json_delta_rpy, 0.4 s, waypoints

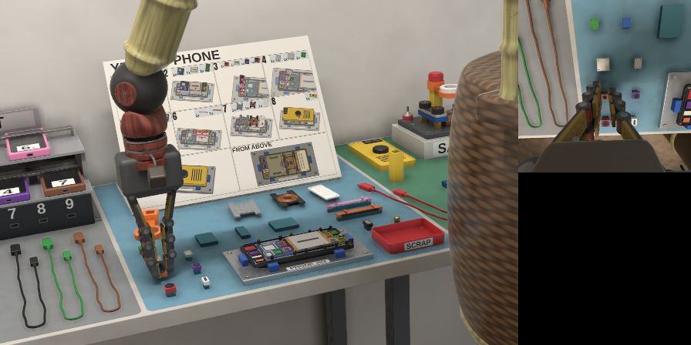R 519 391 829, 0 0 -100, -19 -98 0, 11. Base. Camera -623 825 1386, 83 -45 -33, -50 -87 -7

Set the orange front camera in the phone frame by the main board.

{"arm": {"position": {"x": -1.0, "y": -2.2, "z": 32.2}, "grip": 0.06}, "base": {"forward": 0.1, "left": 0.0, "turn_left": 0.0}}
